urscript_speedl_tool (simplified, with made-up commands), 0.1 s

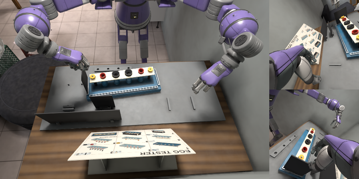R -249 556 430, 3 100 0, 100 -3 7, 25, tips 15 27 124, 24 67 125, 6 67 125, -10 40 66. L 299 562 338, 0 100 0, 81 0 58, 47, tips 15 -16 124, 24 -78 126, 6 -78 126, -10 -40 66. Base. Camera 797, 1 87 49, 100 -1 0

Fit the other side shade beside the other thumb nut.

right: speedl(in_tool([-0.080, 0.079, 0.037, 0.01, -0.03, 1.25]), a=5)
right: rq_move(189)
right: set_thumb([0.000, 0.000, 0.000])
right: set_index([0.000, 0.000, 0.000])
right: set_middle([0.000, 0.000, 0.000])
right: set_ring([0.000, 0.000, 0.000])
left: speedl(in_tool([0.000, 0.000, 0.000, 0.00, 0.00, 0.00]), a=5)
left: rq_move(131)
left: set_thumb([0.000, 0.000, 0.000])
left: set_index([0.000, 0.000, 0.000])
left: set_middle([0.000, 0.000, 0.000])
left: set_ring([0.000, 0.000, 0.000])
set_base([0.000, 0.000, 0.00])
